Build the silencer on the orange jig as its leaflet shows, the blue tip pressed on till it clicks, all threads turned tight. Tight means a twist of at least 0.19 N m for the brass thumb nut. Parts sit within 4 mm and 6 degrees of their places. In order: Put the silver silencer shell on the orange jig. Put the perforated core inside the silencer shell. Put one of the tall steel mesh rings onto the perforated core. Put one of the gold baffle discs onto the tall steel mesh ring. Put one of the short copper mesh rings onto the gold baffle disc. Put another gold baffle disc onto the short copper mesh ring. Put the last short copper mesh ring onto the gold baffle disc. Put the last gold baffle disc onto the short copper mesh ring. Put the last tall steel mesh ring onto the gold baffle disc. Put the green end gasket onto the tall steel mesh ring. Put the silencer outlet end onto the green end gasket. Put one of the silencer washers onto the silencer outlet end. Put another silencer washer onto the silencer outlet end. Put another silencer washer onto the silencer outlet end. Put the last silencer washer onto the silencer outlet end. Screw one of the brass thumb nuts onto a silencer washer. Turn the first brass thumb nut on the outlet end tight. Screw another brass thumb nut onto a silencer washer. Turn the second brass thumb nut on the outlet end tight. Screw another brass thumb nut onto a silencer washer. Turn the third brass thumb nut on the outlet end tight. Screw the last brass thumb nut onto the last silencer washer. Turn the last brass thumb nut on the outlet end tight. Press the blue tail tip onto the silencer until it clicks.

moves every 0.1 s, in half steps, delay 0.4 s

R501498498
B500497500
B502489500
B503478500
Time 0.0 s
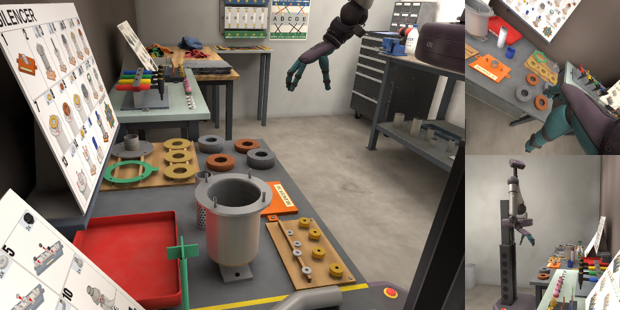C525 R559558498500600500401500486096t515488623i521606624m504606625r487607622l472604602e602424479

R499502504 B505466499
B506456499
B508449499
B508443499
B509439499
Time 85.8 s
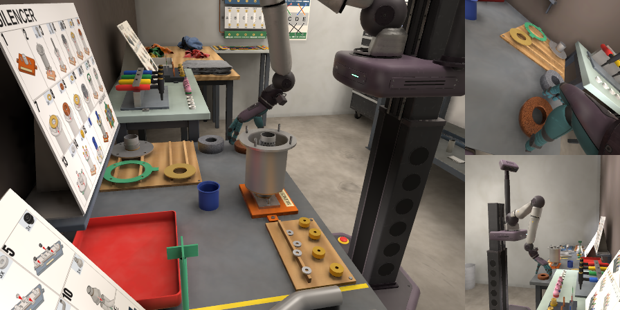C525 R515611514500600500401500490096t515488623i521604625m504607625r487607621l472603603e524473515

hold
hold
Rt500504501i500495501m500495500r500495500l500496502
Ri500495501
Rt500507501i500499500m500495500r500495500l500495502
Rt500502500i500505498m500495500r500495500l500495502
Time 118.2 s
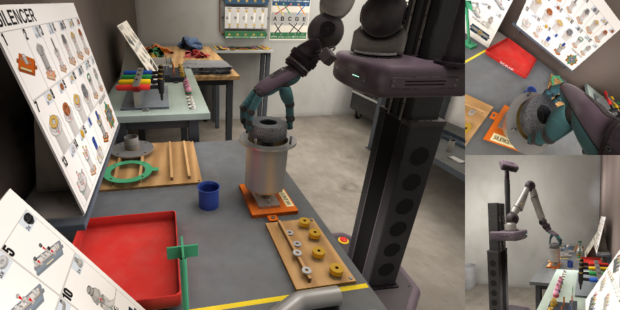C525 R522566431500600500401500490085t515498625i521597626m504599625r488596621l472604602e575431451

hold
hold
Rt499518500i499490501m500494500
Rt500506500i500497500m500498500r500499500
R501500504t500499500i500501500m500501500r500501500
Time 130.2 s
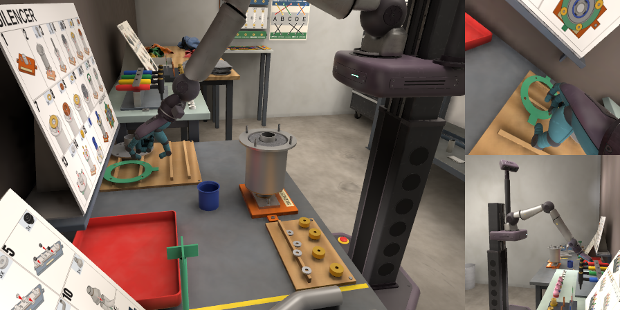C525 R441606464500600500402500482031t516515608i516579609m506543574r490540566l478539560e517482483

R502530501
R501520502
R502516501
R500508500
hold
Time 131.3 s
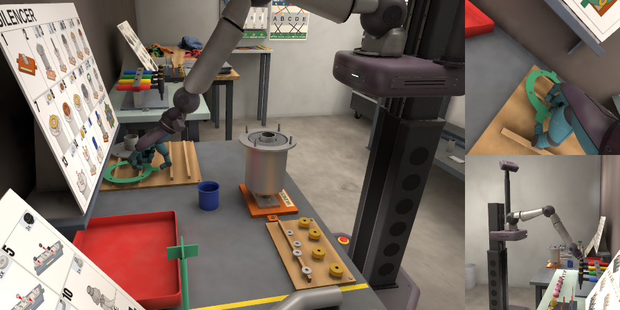C525 R440615464500600500402500481031t516515608i516578608m506543574r490540566l478539560e515490485

hold
Rt501505500i501495500
Ri501495500
Ri501495500
Rt500499500i499500500
Rt499500499i500498499m500500499r500500499l501500499
Rt499502499i500497499m500500497r500500497l501500497
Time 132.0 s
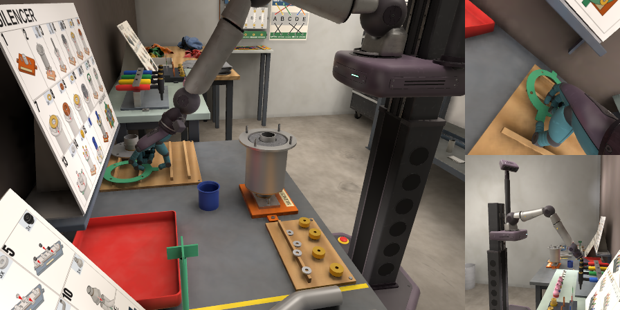C525 R441615464500600500402500481024t516520606i517573607m506543574r490540566l478539560e515490485

Rt500502499
Rt501504499i501495499m500500497r500500497
Rm500500497r500500497l500500498
Rt500503499m500500497l500500498
Rm500500497r500500497l500501498
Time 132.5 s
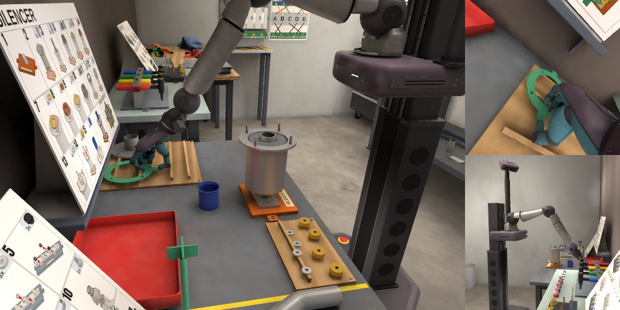C525 R441615464500600500402500481021t516521606i517570607m506544573r490540565l479539558e515490485

Rm500500497l501501498
hold
R502498501t500504498i501494498m500501498r500501498l500501498
R502490501t500506498i501492497m500501498
R504480501m500501498
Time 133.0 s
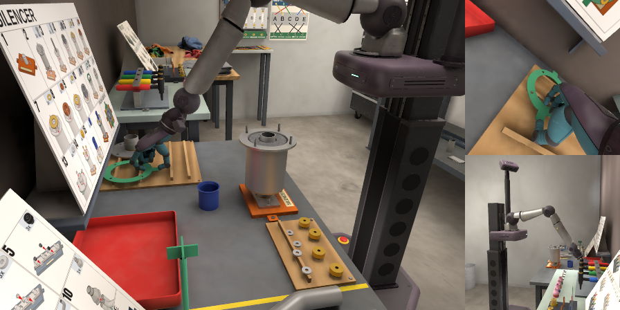C525 R441615464500600500402500481020t517522607i517570608m506544568r490540561l479540555e515490485

R511458503m500500498r500501498l500501499
R523438506m500500498
R551430512
R580434516r499501499l500500499
R607444519
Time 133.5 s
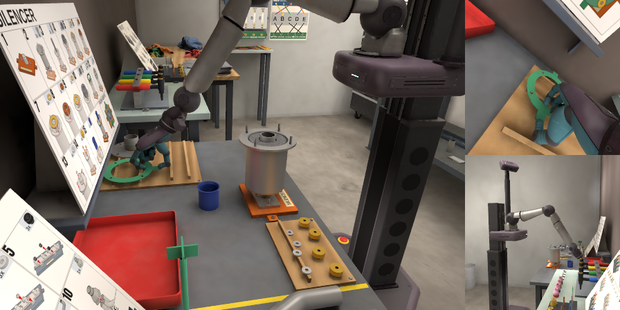C525 R441614464501600500402501481021t517522607i517570608m506545564r490541558l478541552e515489485

R621448515e535418550
R624446506e540420536
R621438492e544416516
R612428476e551412489
R606420465e559408473
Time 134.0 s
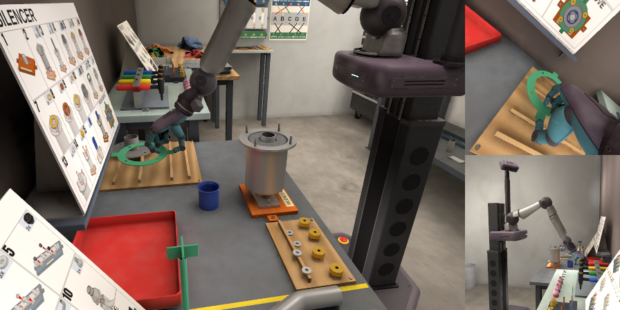C525 R455601467500600500402500481021t517522607i517570608m506545563r490542556l478542551e520473489

R600414458e567408460
R600414456e575408455
R598414457e584412453
R599414455e592416452
R601420454e598422451
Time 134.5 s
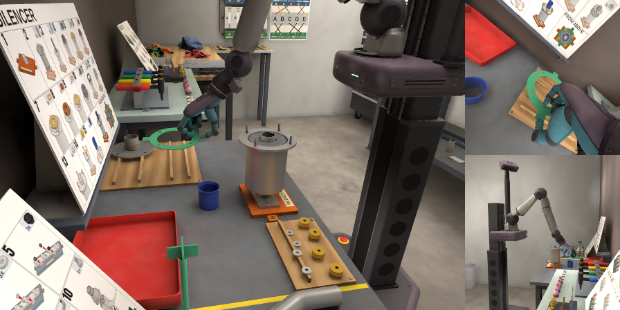C525 R478587463500600500402500481021t517522607i517570608m506545563r490542556l478542551e529455492

R607428452
R613444451
R618458447
R622476446
R623488443t499506498i502491497r500501500
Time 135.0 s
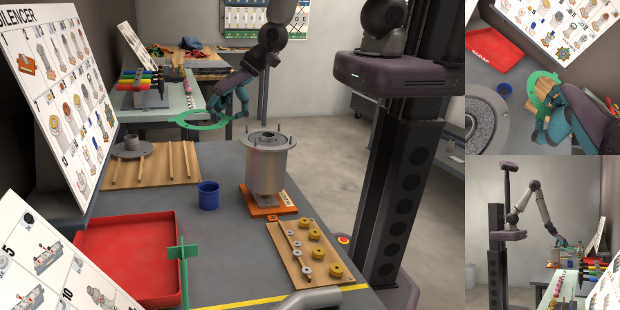C525 R499569454500600500402500481021t517522607i517570608m506545563r490542556l478542551e547437483

R620500446
R611508451
R586518465
R554524478
R528518490
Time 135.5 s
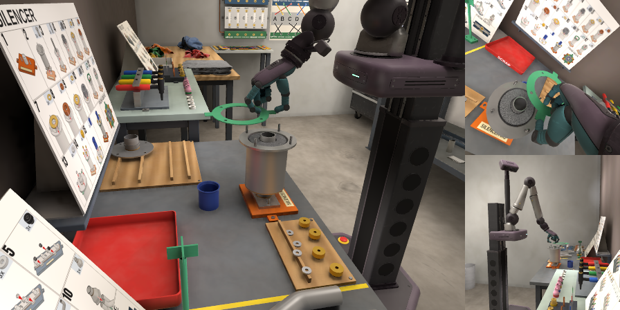C525 R524563442500600500402500481021t517522607i517570608m506545563r490543556l478542551e564427473

R512510497
R504502501
hold
hold
hold
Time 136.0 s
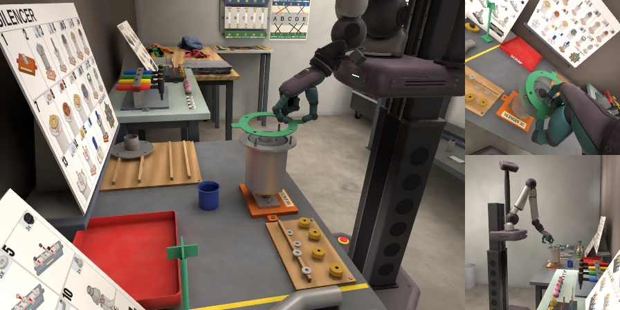C525 R538566436500600500402500481021t517522607i518570608m506545563r490543556l478542551e566429465

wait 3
R501502502496500501500
R501504502492500500500
R501506502488500501500
R501506502488498501500
R501508502
R502510501
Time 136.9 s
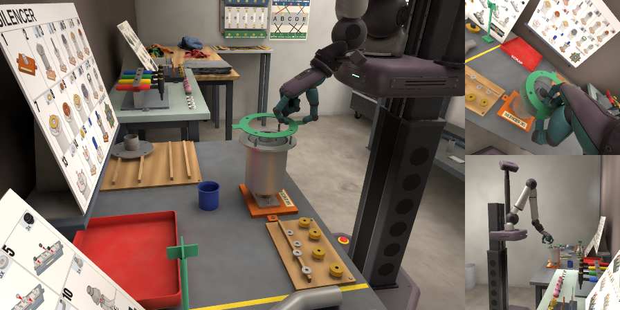C525 R538567436500600499402500481021t517522607i518570608m506545563r490543556l478542551e565429464

R502510501
R501510502498500501500
R501508502
R501508502
R501508502
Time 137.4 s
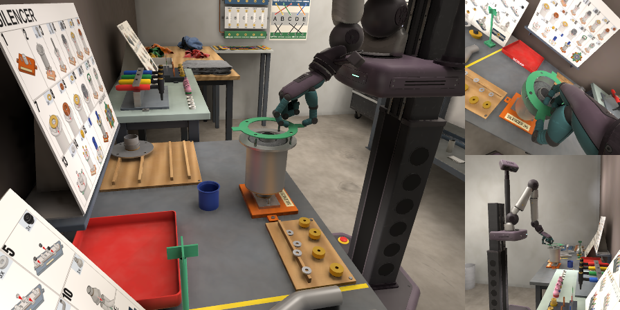C525 R538569436500600494402499480021t517522607i518570608m506545563r490543556l478542551e560432465

R502510501
R502512501
R502514501
R501516504
R501516504
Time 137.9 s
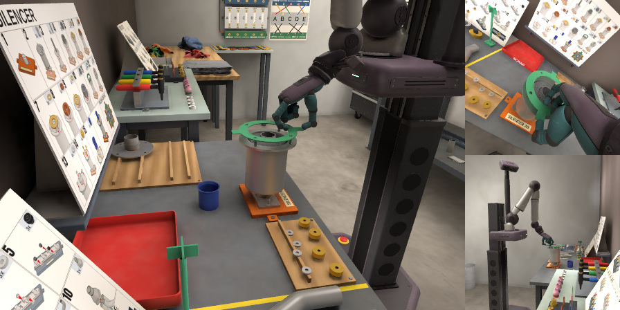C525 R538571435500600493402498480021t517522607i518570608m506545563r490543556l478542551e557434464

hold
hold
hold
R502500501
hold
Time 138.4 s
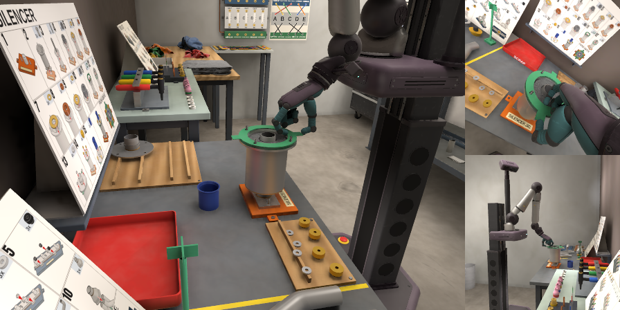C525 R538574435500600493402499480021t517522607i518570608m506545563r490543556l478542551e553437462

hold
Rt500503499i500495498
Rt500500501i500499500
Rt500498500i500502500
Rt499495500i500505500
Rt498491503i498511502m500499503r500499502l500499501
Rt498493502m500499506r500500504l501497503
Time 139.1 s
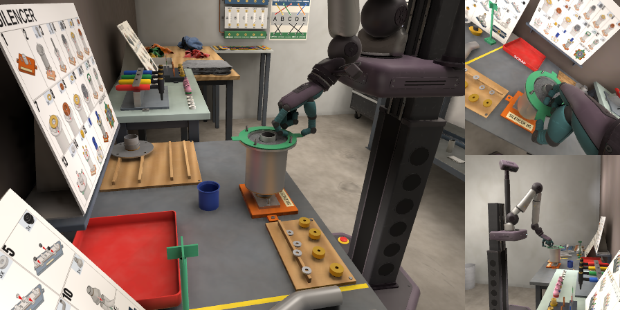C525 R538575435500600493402498480021t517522607i517570608m506545563r490543556l478542551e552438461

Ri498505502r500499503l500499504
Rm500500506r500498506l501499503
Rm500500506l500501504
Rt500501500r500500503l501499504
R501494504i500501500r500500502l501499504
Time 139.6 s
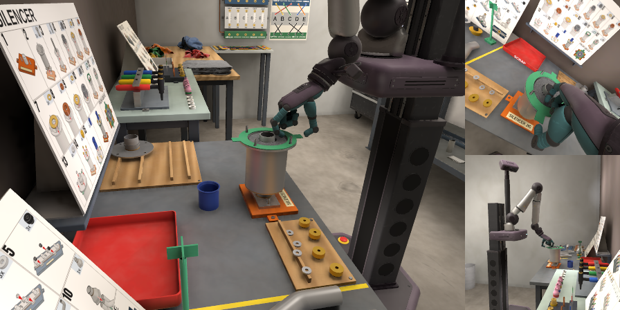C525 R538575435500600493402498480034t515513610i516580610m506544567r490542559l478540553e552438461

R501486504m500500501r500500502
R501472504
R502456501r500500501
R502448501
R502454501i500499500
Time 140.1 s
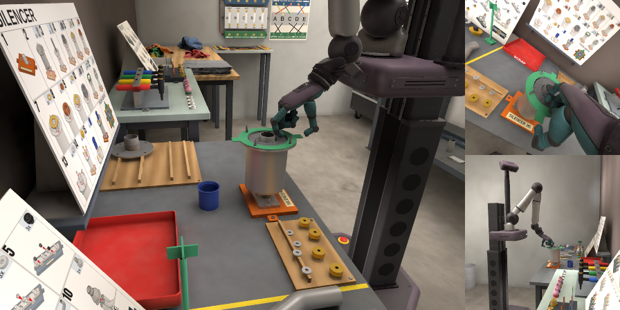C525 R538574435500600493402498480034t515513609i515580611m506544574r490541564l479539559e552438461

R501468502
hold
hold
hold
hold
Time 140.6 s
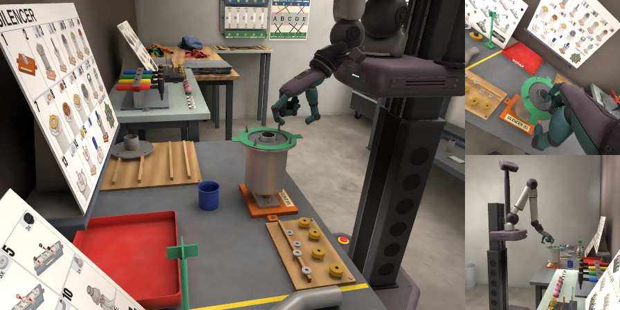C525 R538566435500600493402498480033t515514609i515580611m506543574r490540566l479539560e562430466

hold
hold
R501498504
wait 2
R501500504t500499501i500501501m500500501
Rt501496507i501507508m499501512
Rt502488513i503516514m499512533
Rt501480512i506521511m499542546
Rt499480506i506513505m501554537
Rt501486501i503508500m501548517
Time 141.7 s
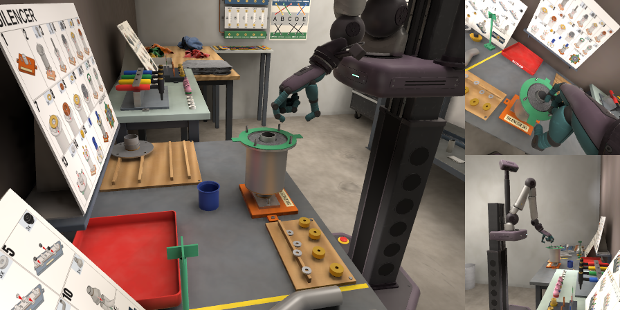C525 R538565436500600493402498480033t515513610i515580611m506543574r490540566l479539560e565428468

Rt499494500i503503500m501526503
Rm501511500
Ri502500500m500504499
hold
R497492505t500516501i500489501m500489499
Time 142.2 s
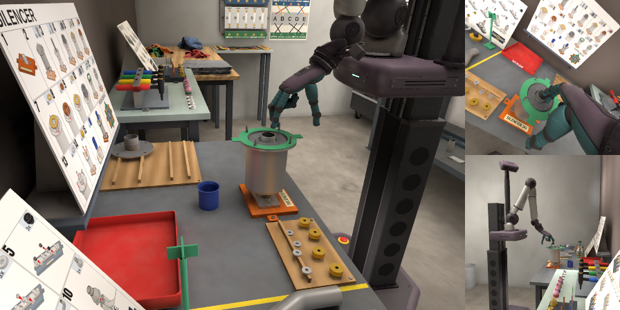C525 R538565436500600493402498480095t516490623i521604625m506595626r490540566l479539560e565428468

R492482507i500488500m500488500
R470474519500502500500t500514501i500489500m500488500
R440472536500504500500i500490499m500488500
R411478551502506499500t500506500i500495500m500495500
R391486561502508499500i500495500m500495500
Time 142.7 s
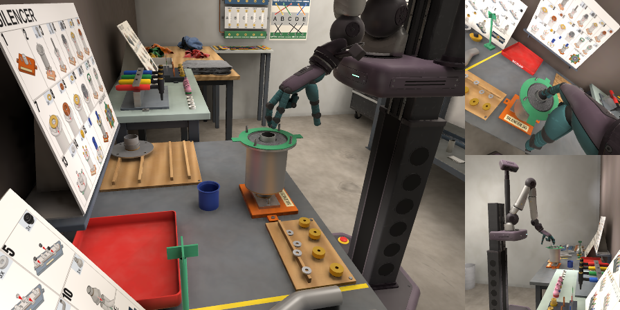C525 R537565436500600493402498480096t515492624i523602626m506603625r490540566l479539560e565428468

R384498567502508499500t500502500i500499500m500499500
R381510570502508499500t500506500i500496500m500496500r500500499l500501499
R383520569502508501500t500502500i500499500m500499500r500500501l500501500
R384530567502508501500t500507500i500496500m500497500r500500499l500500499
R384534565502508501500t500498500i500501500m500499500r500500501l500500501
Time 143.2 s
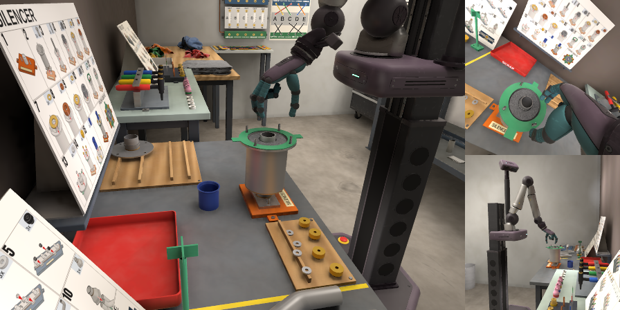C525 R524560442500600494401499483064t515508625i523586625m506588625r490540566l479539560e568426475

R385538565502508499500
R385538565502508501500
R386538566502508501500
R386538566502508501500
R385538565501508502500
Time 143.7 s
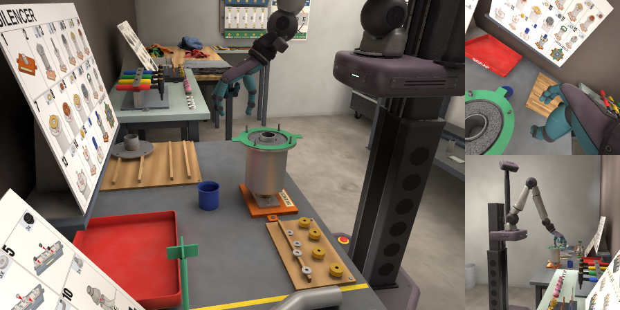C525 R499565456500600495401500489055t515513625i523583625m506584625r490540565l479539559e554432481

R387540564501506502500
R385540565502508501500
R385538565502508499500
R385538565502508501500
R387538564502508501500
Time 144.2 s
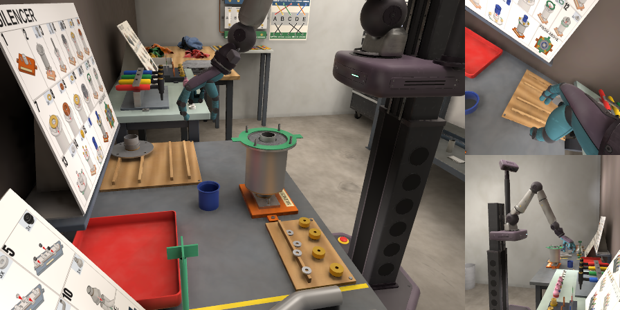C525 R475573469500600497400500494059t515510625i523585625m506584625r490540566l478539560e540443487

R387538564502506501500
R387538562502506501500
R385538563502508501500
R389538561502508501500
R391536561502508501500
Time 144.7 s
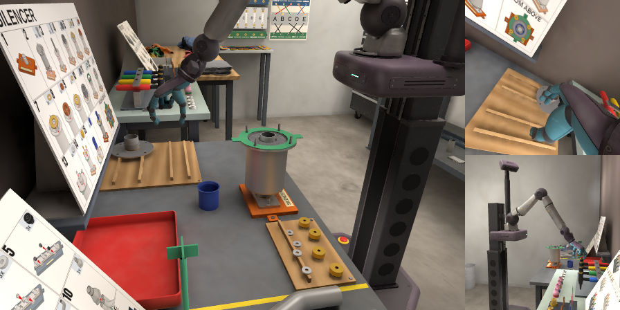C525 R450582482500600498400500500059t515510625i523585625m506584625r490540566l478539560e528457490

R407530552
R430522539501504502500e476590495
R457512523e486562494
R478504511501502502500e494534493
R492500502
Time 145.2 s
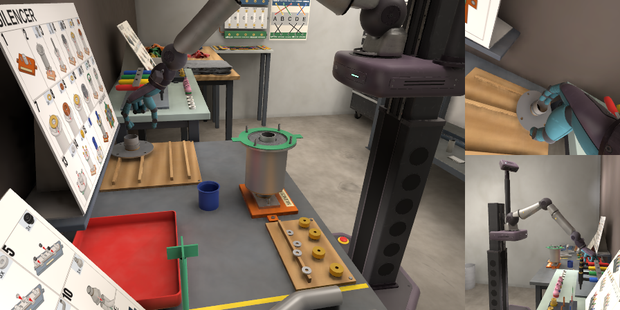C525 R426590495501600500400501505059t515510625i523585625m506584625r490540566l478539560e518478490

hold
hold
hold
hold
hold
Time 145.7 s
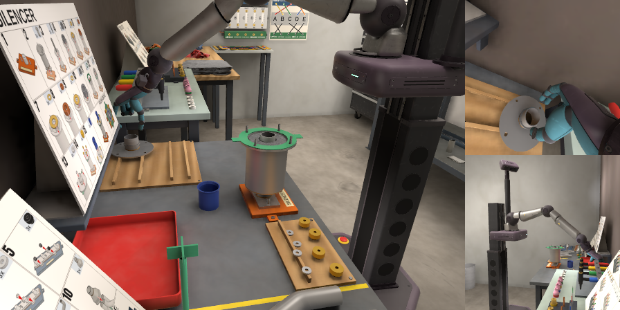C525 R416593500500600500400500507059t515510625i523585625m506584625r490540566l478539560e515490490

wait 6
R504506501
R504518501
R505534503
R502546501
R502546501
R502540499
R502530501
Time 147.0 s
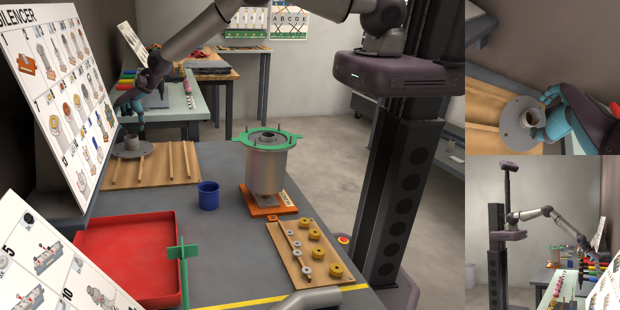C525 R416594500500600500400500507059t515510625i523585625m506584625r490540566l478539560e515490490

R502522501
R502514501
R502506499
hold
hold
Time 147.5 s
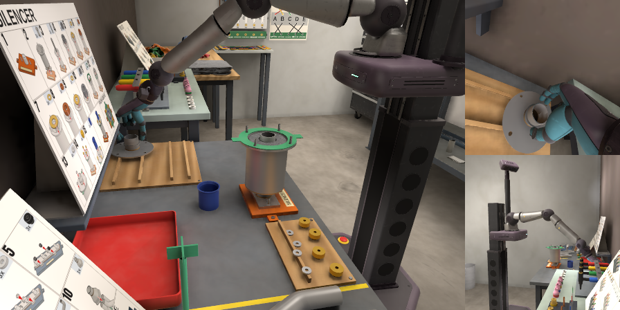C525 R417603500500600500400500507059t515510625i523585625m506584625r490540566l478539560e514498491

hold
Rt500505500i500495500m500495500
hold
Ri500495500m500495500
Rt500504500i500495500m500495500
Rt500504500i500495500m500495500
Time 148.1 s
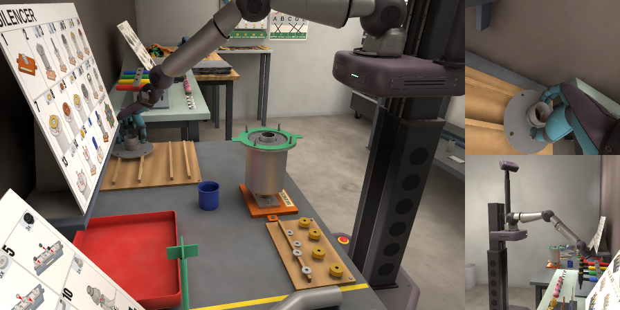C525 R416605500500600500400500507059t515510625i523584625m506584625r490540566l478539560e514499491

Rt500504500i500495500m500495500
Rt500504500i500495500m500495500
Rt500499500i501500500m500495500
Rt500507499i500497500m500497499r500500499l501500499
Rt500510498i500497499r500500497l501500498
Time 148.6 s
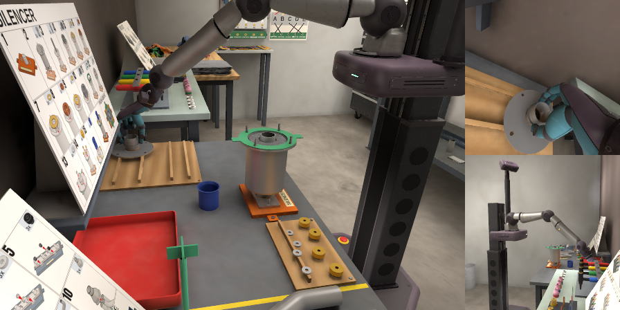C525 R416605500500600500400500507044t515517625i523576625m506575625r490540566l478539560e514499491

Rt500512498i499494499m500495498l501500497
Rt501512498i499494499m500493498r500500497
Rt501512498i499493499r500500497l500500498
Rt501514498m500492498r500500497l500500498
Rt501515497i499493499m500491498r500500497l500500498
hold
R502496501t501517497i499492499r500501498l500501498
R506486498t501518496i499491498m500490497r500501498
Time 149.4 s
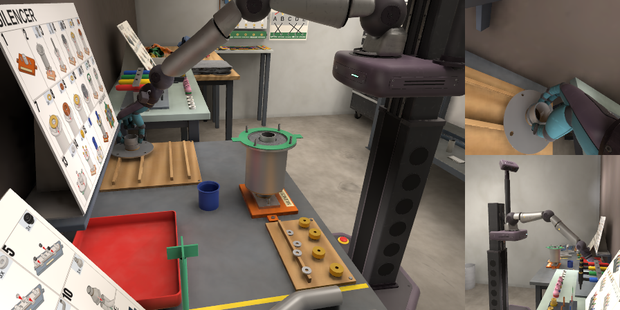C525 R416605500500600500400500507040t515519624i524574625m506574625r490540562l479539557e514499491

R513470494t501519496i499490498m500489497l500501498
R532446480t502521495i499489498m500488496r500501498l500501498
R555428465
R579418448
R593422440r499501499
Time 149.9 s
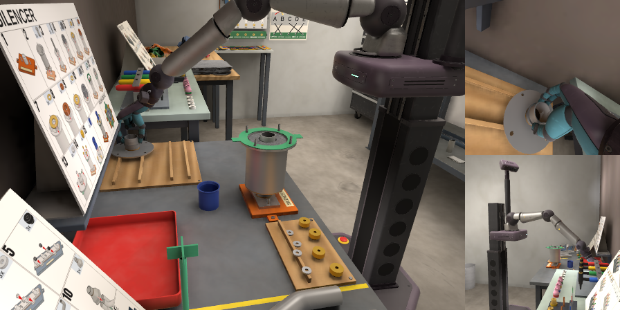C525 R417605500500600500400500507040t515519624i524574625m506574626r490541559l478540553e514499491

R600426436
R603432433
R604432434
R603432433
R604432434
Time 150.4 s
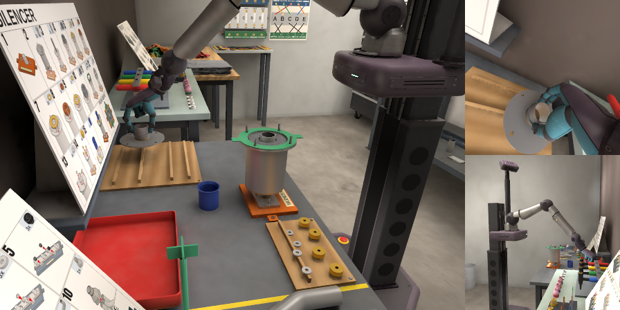C525 R430591491500600500400500507039t515519624i524573625m506574626r490542557l478541552e518478487

R604432434
R604434434
R604434434
R604434434
R602432435
